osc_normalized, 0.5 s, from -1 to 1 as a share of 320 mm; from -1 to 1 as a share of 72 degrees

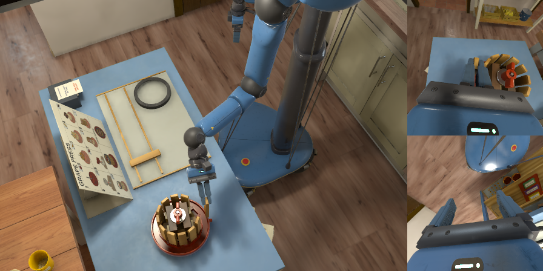R 176 -215 909, 0 0 -100, 0 100 0, 94. L 260 673 990, -23 79 -57, 96 29 1, 10. Base. Camera 207 1213 2355, 5 -51 -86, -100 -7 -2

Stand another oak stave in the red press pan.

[0.000, 0.000, 0.000, 0.000, 0.000, 0.000, -1.00, 0.029, 0.020, -0.037, 0.003, 0.004, 0.001, 1.00, 0.000, 0.000, 0.000]
